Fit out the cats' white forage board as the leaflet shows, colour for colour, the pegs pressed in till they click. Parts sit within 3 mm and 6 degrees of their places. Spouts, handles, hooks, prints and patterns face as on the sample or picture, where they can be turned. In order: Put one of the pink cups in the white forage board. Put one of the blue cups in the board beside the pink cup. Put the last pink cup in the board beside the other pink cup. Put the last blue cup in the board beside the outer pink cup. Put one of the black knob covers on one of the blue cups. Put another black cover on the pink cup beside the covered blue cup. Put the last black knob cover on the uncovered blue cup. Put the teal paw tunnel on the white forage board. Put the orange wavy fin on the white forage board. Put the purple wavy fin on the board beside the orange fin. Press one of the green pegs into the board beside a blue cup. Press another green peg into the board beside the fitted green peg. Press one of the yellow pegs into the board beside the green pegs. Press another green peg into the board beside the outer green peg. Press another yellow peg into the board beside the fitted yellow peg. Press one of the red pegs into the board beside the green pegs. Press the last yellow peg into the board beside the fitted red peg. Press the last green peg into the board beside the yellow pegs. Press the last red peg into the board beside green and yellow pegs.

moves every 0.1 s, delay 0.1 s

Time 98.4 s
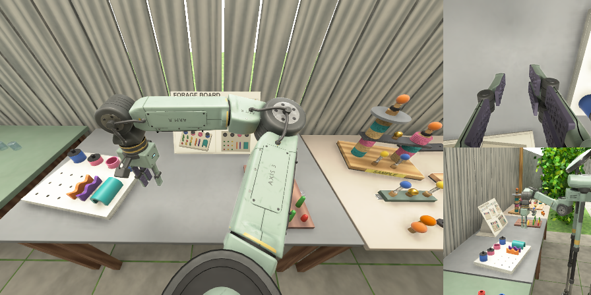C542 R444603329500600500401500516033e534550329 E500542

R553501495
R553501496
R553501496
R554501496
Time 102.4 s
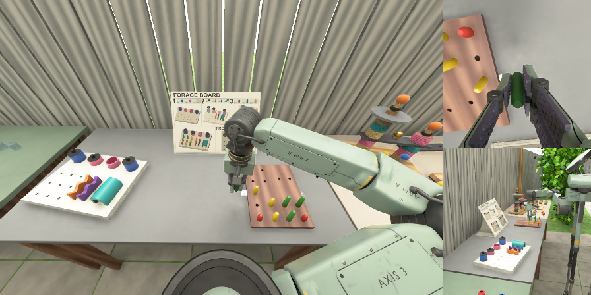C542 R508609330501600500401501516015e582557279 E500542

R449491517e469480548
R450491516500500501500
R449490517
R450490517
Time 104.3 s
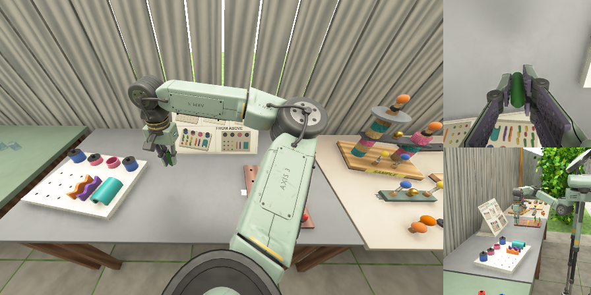C542 R452599347500600500401500516015e539546326 E500542

hold
B500502500
B499506500
B497512500
B495518500
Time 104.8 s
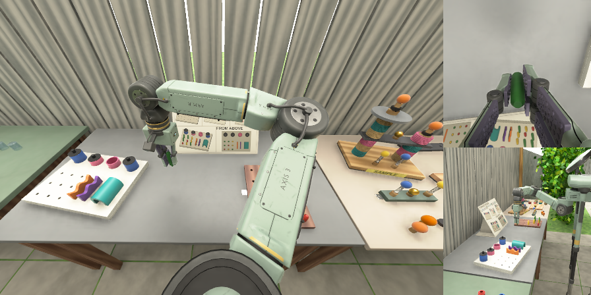C542 R452599347500600500401500516015e539546325 E500542

R499500500 B494523499
B492528499
B491532499
B491536499
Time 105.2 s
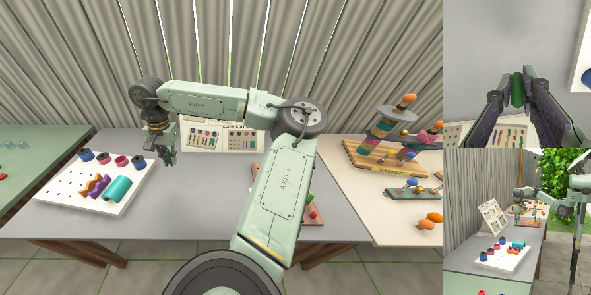C542 R452599347500600500401500516015e539546325 E500542

B490539499
B489541499
B490540499
B490541499
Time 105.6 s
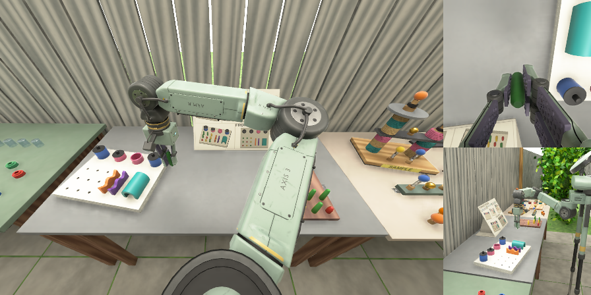C542 R452599347500600500401500516015e540547326 E500542

B490540499
B490537499
B491534499
B492530499
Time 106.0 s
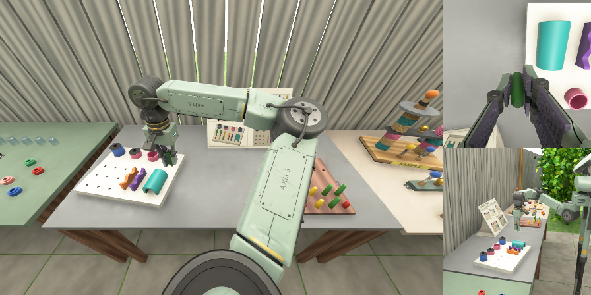C542 R452599347500600500401500516015e540546326 E500542

B493525499
B495520500
B496515500
B498509500
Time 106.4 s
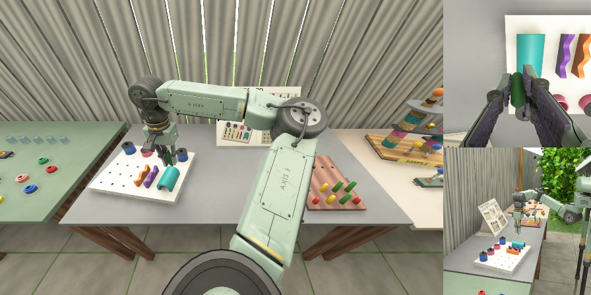C542 R452599348500600500401500516015e539547326 E500542

hold
hold
R489502504
R476505508
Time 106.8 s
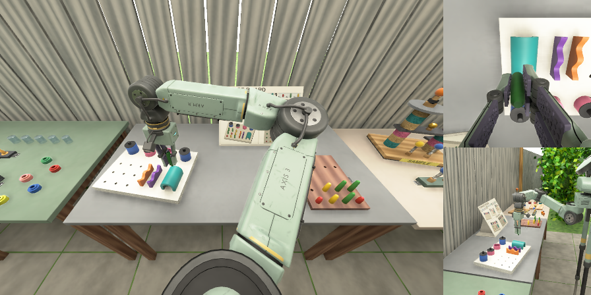C542 R452599347500600500401500516015e539546326 E500542

R464508511
R457509514
R453509515
R452509515
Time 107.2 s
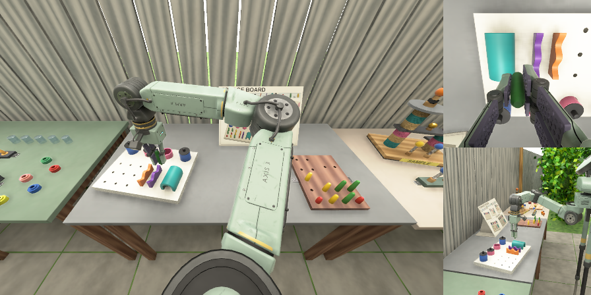C542 R438602352500600499401501516015e525548332 E500542

R452510515
R452510516
R451510516
R452510516
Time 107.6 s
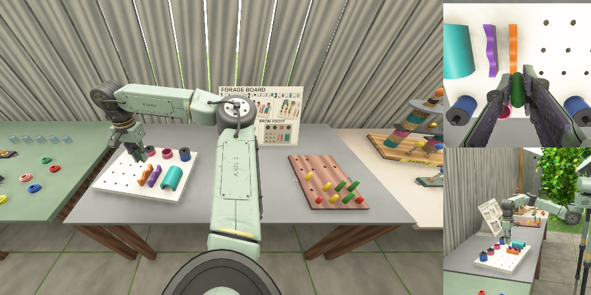C542 R417606359501600499401501516015e504551337 E500542

R453510515
R453511515
R455513515
R460516513
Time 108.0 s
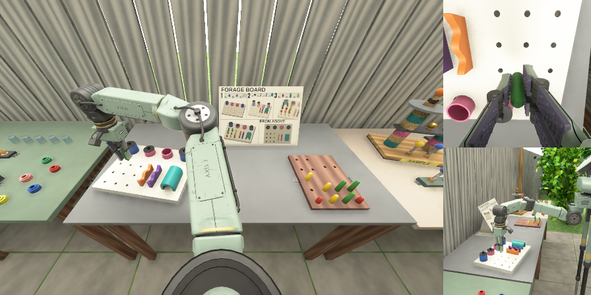C542 R396610365501600499401501516015e481556337 E500542

R472518509
R485518506
R495511503
R499504501
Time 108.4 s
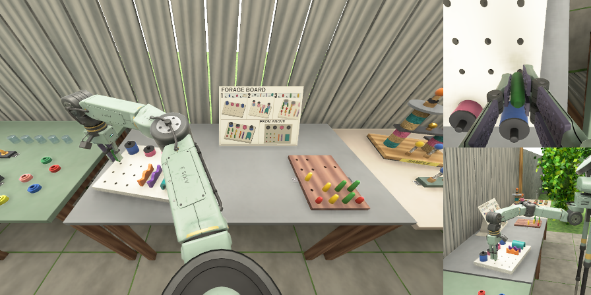C542 R383618369500600500401500516015e466561333 E500542

hold
hold
R500502500
R499505500
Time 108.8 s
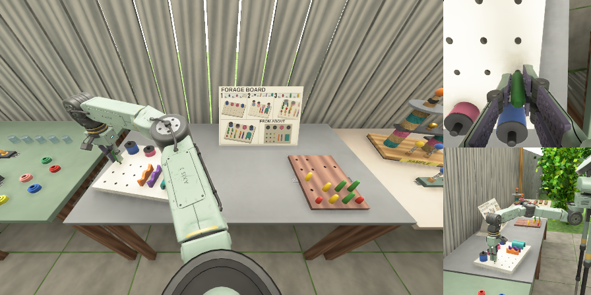C542 R383619369500600500401500516015e466562334 E500542

R499509500
R500513500
R500515500
R500518500
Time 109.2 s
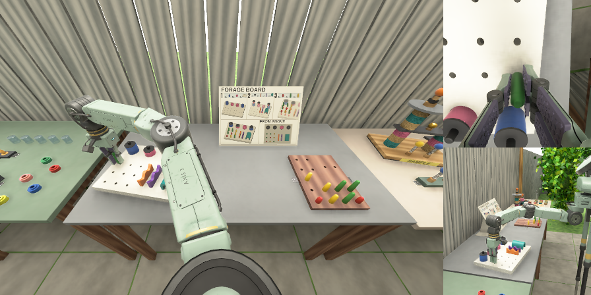C542 R383622369500600500401500516015e466563334 E500542

R500518500
hold
R500507500
R500500500
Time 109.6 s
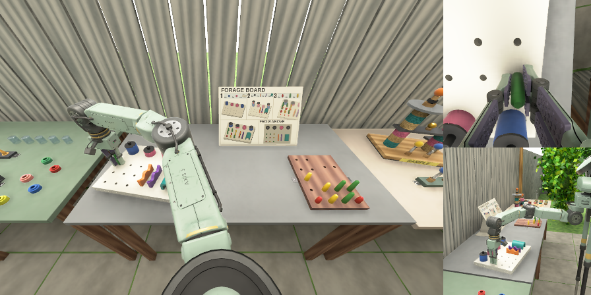C542 R382624370499600501401499516015e466565335 E500542

R500499500
hold
hold
R500499500500500500514
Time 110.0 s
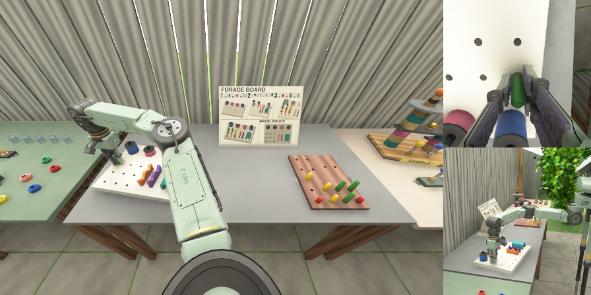C542 R383624369500600500401500516015e466564334 E500542

hold
R500499500
hold
hold
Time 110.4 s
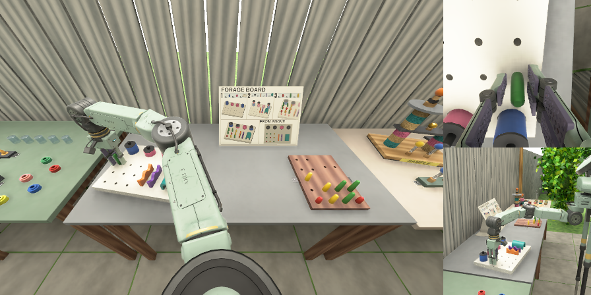C542 R383623369500600500401500516029e466564334 E500542

hold
R500492500
R500479500
R500464500
R500453500
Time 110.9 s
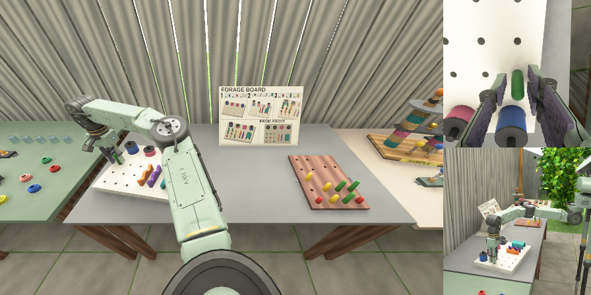C542 R383619369500600500401500516029e466562333 E500542

R508453499
R524462496500502500500
R540477495500504500504
R550490494499504500500
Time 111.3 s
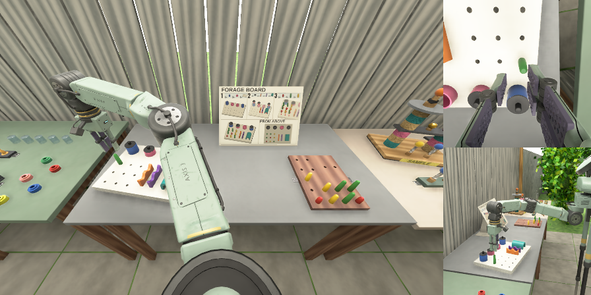C542 R388600368500600501402499517029e470553333 E500542

R555498494499504499500
R555502493499505499500
R556503492499505500500
R557503492499505500500
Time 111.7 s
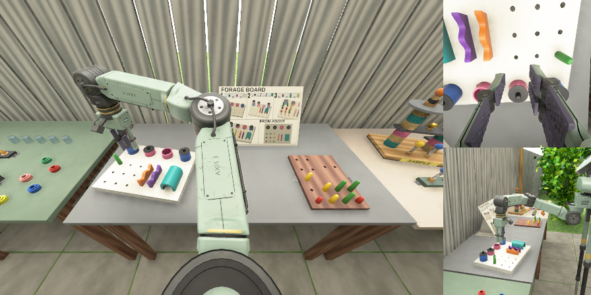C542 R410598366500600501403500524033e495549336 E500542

R556503493499505499500e554494491
R555502493499504499500
R555502493499504500500
R555503492499505500500
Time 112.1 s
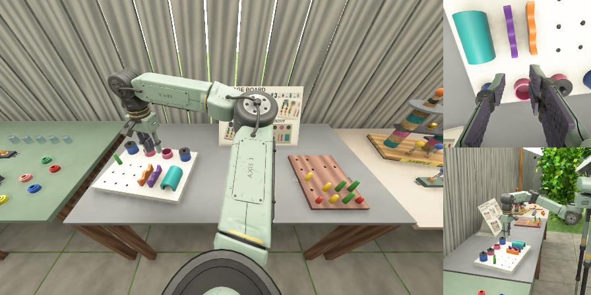C542 R435599363500600501405500530033e520546333 E500542

R556503492499505499500
R556503493499504499500
R556503493499504500500
R557502493499505500500
